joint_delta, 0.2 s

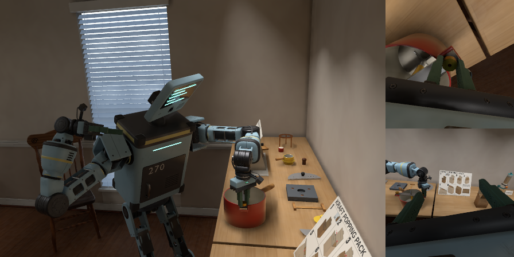R joints 60 63 50 140 -70 87 9, 255 -320 525, 81 58 -7, 57 -74 35, 110. L joints 112 27 -92 88 -87 89 53, 528 123 150, 0 0 -100, -14 -99 0, 27. Torso joints 465. Base. Camera 1354 -792 838, -76 60 -27, 63 77 -5

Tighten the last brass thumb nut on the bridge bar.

R503504500498502498501500 L510499490501506498273490 T499
